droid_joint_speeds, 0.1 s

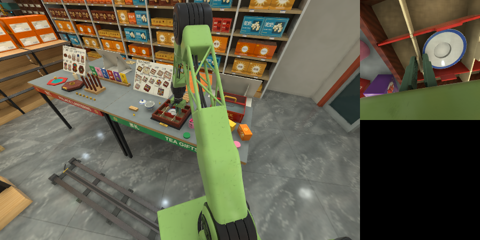R joints 3 44 109 0 27 -139, 821 -45 30, 0 0 -100, 69 72 0, 14. Torso joints 619. Base. Head -16 43. Camera 19 172 746, 70 -20 -69, -28 -96 0

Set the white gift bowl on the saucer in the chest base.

[0.00, -0.11, 0.00, 0.00, 0.10, 0.00, 0.83, 0.001, 0.000, 0.000, 0.00, 0.00, 0.00]
